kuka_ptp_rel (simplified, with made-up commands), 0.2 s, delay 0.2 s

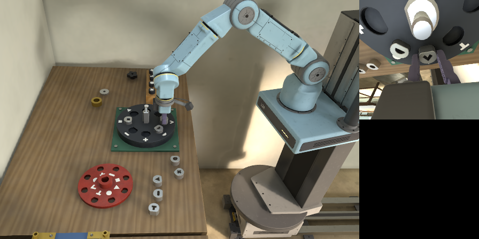R joints 7 51 8 88 -22 49 6, 640 -18 63, -1 0 -100, -25 -97 0, 33. Torso joints 580. Camera 926 880 880, -28 -71 -65, -95 30 7

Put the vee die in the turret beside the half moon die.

PTP_REL {A1 -0.04, A2 0.24, A3 -0.03, A4 -0.09, A5 0.03, A6 -0.16, A7 0.07}
GRIP(0.0)
